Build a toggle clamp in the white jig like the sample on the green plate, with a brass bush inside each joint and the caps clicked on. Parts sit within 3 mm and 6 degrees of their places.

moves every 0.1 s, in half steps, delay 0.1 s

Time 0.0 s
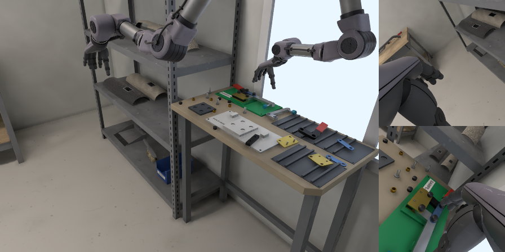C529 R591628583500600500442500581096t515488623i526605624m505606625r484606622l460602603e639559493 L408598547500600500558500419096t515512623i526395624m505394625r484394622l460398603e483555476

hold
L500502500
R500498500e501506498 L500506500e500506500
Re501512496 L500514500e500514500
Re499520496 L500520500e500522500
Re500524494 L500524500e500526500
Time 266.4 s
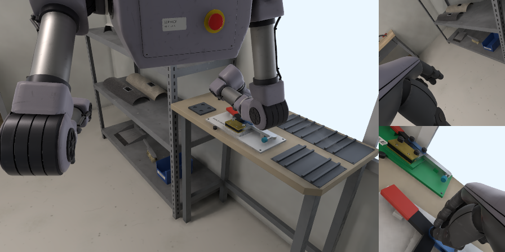C529 R559643535501600500581499558001t515539624i521553625m505556625r489540563l473538557e556595439 L406628440500600500535500406096t515512623i526395624m505394625r484394622l460398603e440560343

R498516496t501510497i500496499
R498520496m500493497r500500499
R498520498t501512496i500495498l500500499
R498522496
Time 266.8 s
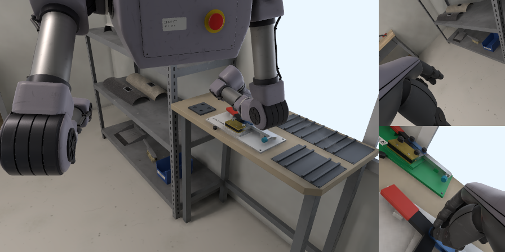C529 R559644535501600501581499558000t515539624i521553625m505556625r489541561l473539556e556595439 L406628440500600500535500406096t515512623i526395624m505394625r484394622l460398603e440560343

R498524496t502514495i500494497m500491496r500500499
hold
Rt503516494i499493497l500500499
Rt503517493m500490495r500501499
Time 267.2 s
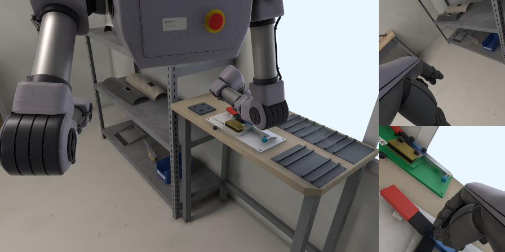C529 R559644535501600501581499558000t514539623i521553624m505556625r488541560l473539554e556595439 L406628440500600500535500406096t515512623i526395624m505394625r484394622l460398603e440560343

hold
R498512496t503515494i500494498m500491496
R496494498498498500500t502504498i500502500m500500498r500499502l500500502
R494480512498492500500t501491501i501512501m500509500r500499505l500499504
R490476538500484500500t500485502m500512500r500499505l500499505
R486480566500474500500i501512501m500511501r500499504
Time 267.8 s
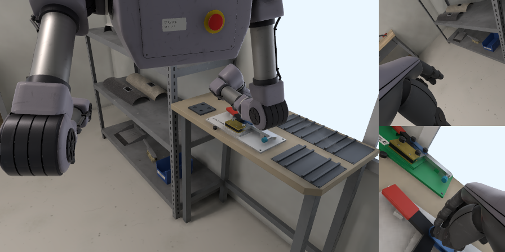C529 R558641536501600500579500562009t516536623i522560625m505561625r489541563l473538557e557595442 L406628440500600500535500406096t515512623i526395624m505394625r484394622l460398603e440560343

R480490586500460500500
R476494600500446500500i500503500
R474498608500436502500
R475500616500430502500
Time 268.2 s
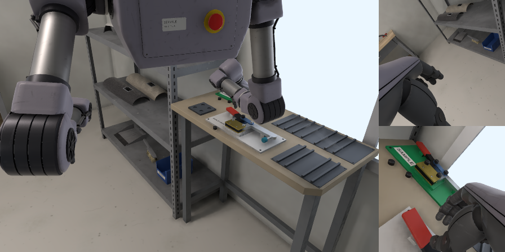C529 R554639555501600499555500584028t515526625i522568626m505569625r489540566l473538560e559595457 L406628440500600500535500406096t515512623i526395624m505394625r484394622l460398603e440560343

R475500618502426500500
R473500616502426500500
R473504618502428502500
R475508614502434502500
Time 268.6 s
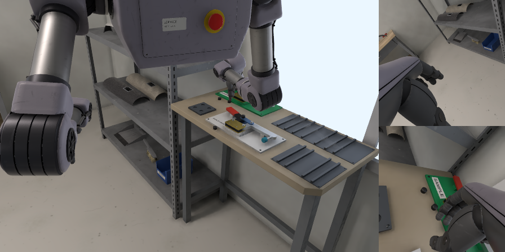C529 R549640576501600499512501599028t515526625i522568626m505569625r489540566l473538560e560593472 L406628440500600500535500406096t515512623i526395624m505394625r484394622l460398603e440560343

R478514600502446502500
R480518580502460500500
R484518560500474500500
R490514536500484500500
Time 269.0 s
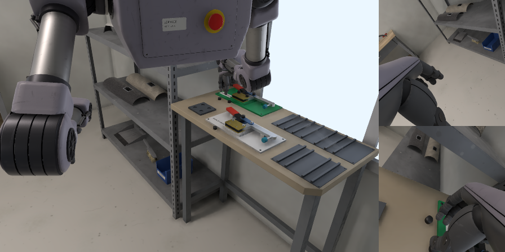C529 R543643599501600500470501595028t515526625i522568626m505569625r489540566l473538560e554584498 L406628440500600500535500406096t515512623i526395624m505394625r484394622l460398603e440560343

hold
R500502502
hold
hold
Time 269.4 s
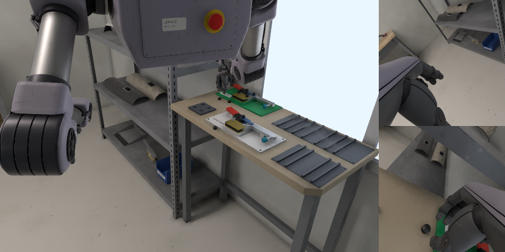C529 R543644602501600500465501594028t515526625i522568626m505569625r489540566l473538560e553582500 L406628440500600500535500406096t515512623i526395624m505394625r484394622l460398603e440560343

hold
hold
R498500500
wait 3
R492518504500500502500
R484534508
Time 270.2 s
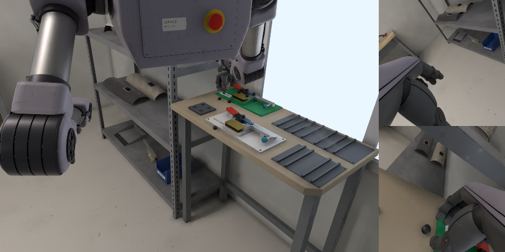C529 R542644602501600500465500594028t515526625i522568626m505569625r489540566l473538560e552582501 L406628440500600500535500406096t515512623i526395624m505394625r484394622l460398603e440560343

R484542508
R492540506
R498534502
R500524500
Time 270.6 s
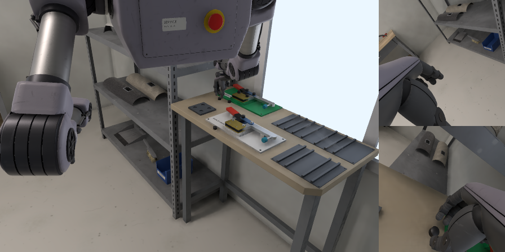C529 R540652604500600500465500594028t515526625i522568626m505569625r489540566l473538560e548580505 L406628440500600500535500406096t515512623i526395624m505394625r484394622l460398603e440560343

R500512500
hold
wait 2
Rt500505500i500496500m500497500
Rt500507500i499494500m500495500
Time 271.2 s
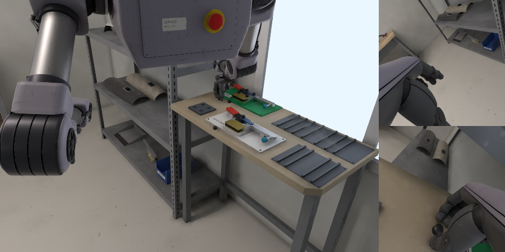C529 R540655604500600500465500594029t515525625i522568626m505569625r489540566l473538560e547579506 L406628440500600500535500406096t515512623i526395624m505394625r484394622l460398603e440560343

Rm500495500
Rt500506500i499494500m500495500
Rt500506500i499494500m500495500
Rt500507499i499494500m500495500
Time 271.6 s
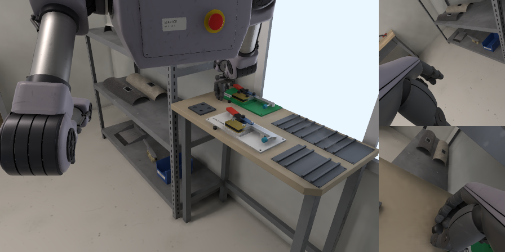C529 R540655604500600500465500594016t515530625i522561626m505562625r489540566l473538560e547579506 L406628440500600500535500406096t515512623i526395624m505394625r484394622l460398603e440560343

Rt500503499i500498499m500495500
Ri500499499m500495500
Rt501507498i500495499m500498499
Rt501515496i499491498m500496497r500501498l500500498
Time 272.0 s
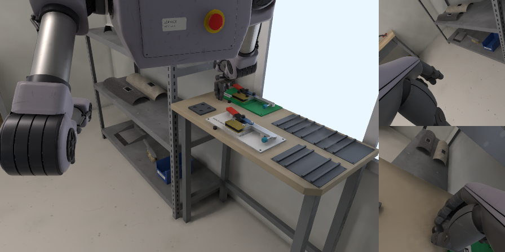C529 R540655604500600500465500594013t515531625i522559626m505558626r489540566l473538560e547579506 L406628440500600500535500406096t515512623i526395624m505394625r484394622l460398603e440560343

Rt502522493i499488496m500493496r500500497
Rt503524492i499487496m500491496r500500497l500500497
R500486496t503522492i499487495m500491496r500500497
R502454494502504502500r500500497l500500498
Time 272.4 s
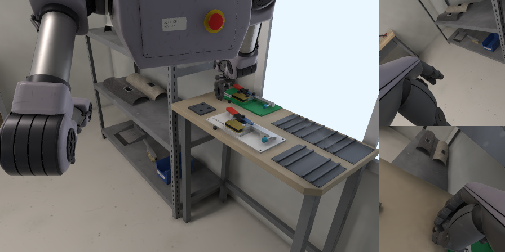C529 R540655604500600500465500594010t514533625i521558626m505558625r489540563l473538557e547579506 L406628440500600500535500406096t515512623i526395624m505394625r484394622l460398603e440560343

R506432486502508502500r500500497l500500498
R510430470502508502500
R516446448502510500500r500501497l500501498
R522472426504512500500
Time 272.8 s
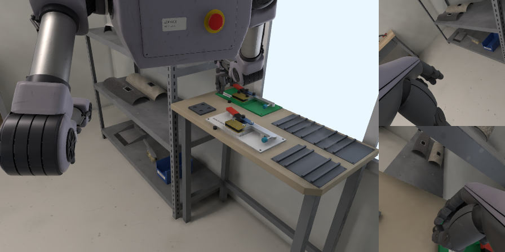C529 R541642600499600502470498595010t514534625i521558626m505558625r489540559l473538555e555586494 L406628440500600500535500406096t515512623i526395624m505394625r484394622l460398603e440560343

R530492404504516502500r500501498l500501498
R533500386504520502500
R537502376504522502500r500501499l500501498
R537502372506524502500
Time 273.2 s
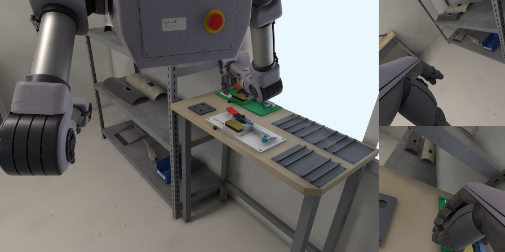C529 R547639579499600506483494598010t514534625i521558626m505558625r488541557l473539552e569591469 L406628440500600500535500406096t515512623i526395624m505394625r484394622l460398603e440560343

R539502374506524502500
R537502374506522502500
R539502372506522502500
R537502372506522500500
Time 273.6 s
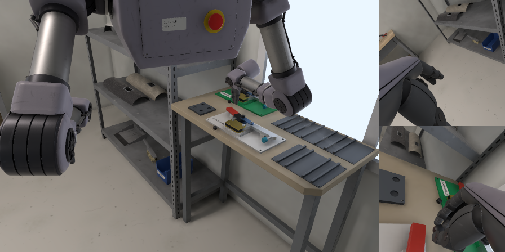C529 R555639553500599511499489599010t514534625i521558626m505558625r488542556l472540551e581586442 L406628440500600500535500406096t515512623i526395624m505394625r484394622l460398603e440560343

R533502386506520500500
R530502400504516500500
R526504416502512500500
R520506432502508500500
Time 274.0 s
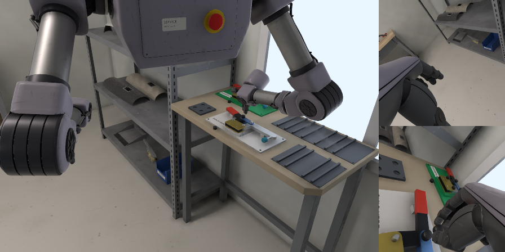C529 R562639530502599515513485598010t514534625i521558626m505558625r488542556l472540551e588577423 L406628440500600500535500406096t515512623i526395624m505394625r484394622l460398603e440560343

R514508452
R510510468500502500500
R506508484500502500500
R502504494
